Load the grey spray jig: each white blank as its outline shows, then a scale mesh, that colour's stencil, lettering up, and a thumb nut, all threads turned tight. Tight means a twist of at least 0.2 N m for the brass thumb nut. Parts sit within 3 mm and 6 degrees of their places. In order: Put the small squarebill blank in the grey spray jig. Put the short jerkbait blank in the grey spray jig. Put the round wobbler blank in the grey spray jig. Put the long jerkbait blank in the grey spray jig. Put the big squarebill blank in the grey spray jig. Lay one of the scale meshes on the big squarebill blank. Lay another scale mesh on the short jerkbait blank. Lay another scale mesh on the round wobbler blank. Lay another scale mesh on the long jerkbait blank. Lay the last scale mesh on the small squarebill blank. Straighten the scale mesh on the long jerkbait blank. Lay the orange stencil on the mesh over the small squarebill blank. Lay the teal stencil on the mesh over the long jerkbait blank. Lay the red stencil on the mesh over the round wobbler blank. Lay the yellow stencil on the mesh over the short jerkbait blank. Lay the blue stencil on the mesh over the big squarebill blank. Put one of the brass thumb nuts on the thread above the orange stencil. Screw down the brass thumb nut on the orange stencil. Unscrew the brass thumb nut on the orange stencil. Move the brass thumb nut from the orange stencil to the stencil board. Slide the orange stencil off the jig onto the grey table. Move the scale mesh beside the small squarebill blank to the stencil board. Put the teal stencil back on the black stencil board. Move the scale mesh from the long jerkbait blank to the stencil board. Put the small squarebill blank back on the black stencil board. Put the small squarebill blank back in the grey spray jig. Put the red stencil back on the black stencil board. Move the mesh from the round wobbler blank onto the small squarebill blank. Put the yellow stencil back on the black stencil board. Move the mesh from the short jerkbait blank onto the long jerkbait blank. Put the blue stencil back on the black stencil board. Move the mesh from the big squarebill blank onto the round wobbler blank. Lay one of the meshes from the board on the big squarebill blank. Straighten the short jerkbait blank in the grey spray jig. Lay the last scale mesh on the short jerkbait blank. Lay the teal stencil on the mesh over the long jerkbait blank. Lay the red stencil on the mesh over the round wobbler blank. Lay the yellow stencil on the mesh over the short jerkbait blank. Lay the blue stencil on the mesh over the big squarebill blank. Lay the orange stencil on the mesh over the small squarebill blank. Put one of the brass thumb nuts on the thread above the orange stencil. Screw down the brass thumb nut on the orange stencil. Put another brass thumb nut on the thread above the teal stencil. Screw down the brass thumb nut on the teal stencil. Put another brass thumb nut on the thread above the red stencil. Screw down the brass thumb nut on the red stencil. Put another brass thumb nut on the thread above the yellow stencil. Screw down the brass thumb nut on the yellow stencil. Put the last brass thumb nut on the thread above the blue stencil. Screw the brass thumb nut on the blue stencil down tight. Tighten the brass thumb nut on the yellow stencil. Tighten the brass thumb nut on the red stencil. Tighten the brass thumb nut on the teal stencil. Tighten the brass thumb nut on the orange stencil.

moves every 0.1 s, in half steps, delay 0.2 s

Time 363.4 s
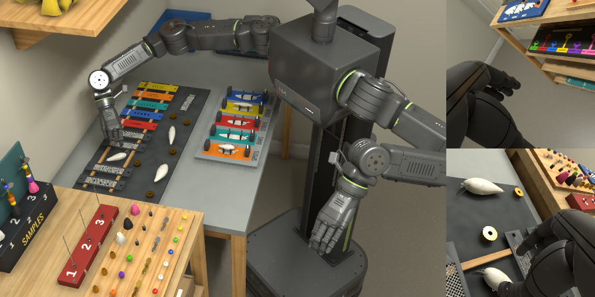C542 R406769554503600497537496407022t513516604i513563605m506537562r491534555l482533550e457707608 L552724423500600500571500570081t513510603i518411604m503410605r489410602l476412586e642699448

hold
R502504501
hold
hold
hold
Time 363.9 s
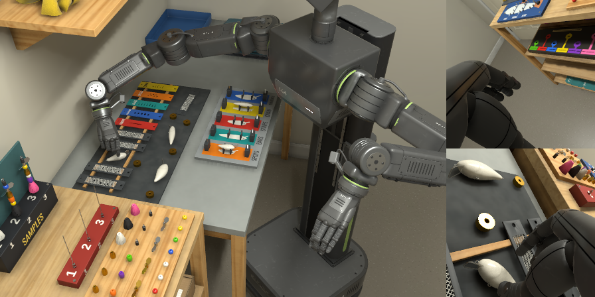C542 R405773553502600497537496407022t513516604i513563605m506537562r491534555l482533550e456709605 L552724423500600500571500570081t513510603i518411604m503410605r489410602l476412586e642699448

R500508503499502502500
R498518503499504502500
R498528503
R499530502
R502526501
R502520501t500502500i500497500
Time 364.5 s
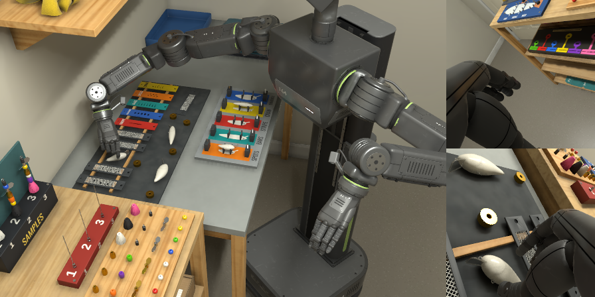C542 R405777553501600496535496406022t513516604i513563605m506537562r491534555l482533550e457711604 L552724423500600500571500570081t513510603i518411604m503410605r489410602l476412586e642699447

R503512500501500498500t500505500i500495500
Ri500495500
R502500501t500504500i500494500
Rt500503500i500494500
Rt499503500i500494500
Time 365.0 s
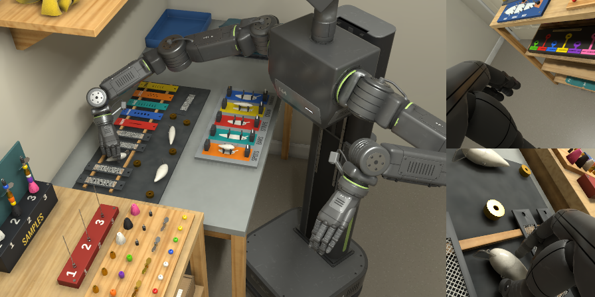C542 R405780553502600497535496406015t513520604i513558605m506537562r491534555l482533550e457713602 L552724423500600500571500570081t513510603i518411604m503410605r489410602l476412586e642699448

Rt499503500
Rt500502500i501496499
Rt501507498i501492497m500500499r500500498l500500498
Rt502512497i502488496m500500497l501500498
Rr500500497
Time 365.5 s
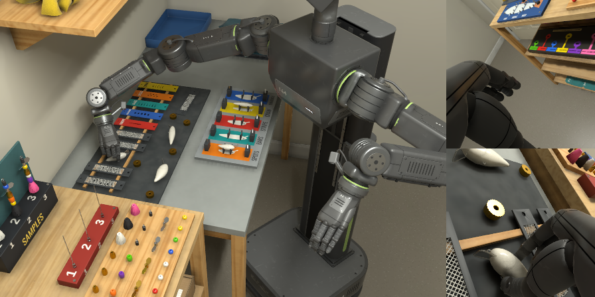C542 R405780553502600497535496406012t512521605i513554606m506537562r491534555l482533550e457713602 L552724423500600500571500570081t513510603i518411604m503410605r489410602l476412586e642699448

R502492501t501513497i502488497m500500497l501501498
R502480501m500500497r500500498
R502460501t501512497r500500498l500500498
R502436501
R503428502m500500497r500500498l500500498e496460529
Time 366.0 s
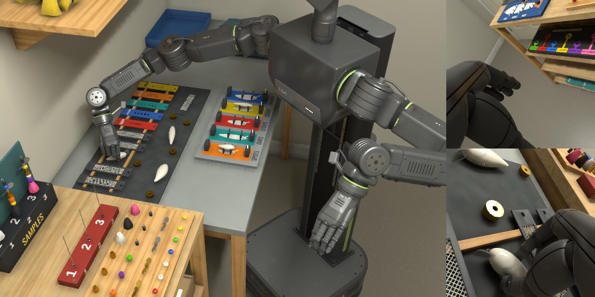C542 R405779553502600497535497406011t513522604i513553606m506537557r492534552l482534547e457711603 L552724423500600500571500570081t513510603i518411604m503410605r489410602l476412586e642699448

R503436502
R503456502r500500498l500501498
Rm500501498r500501498
hold
hold
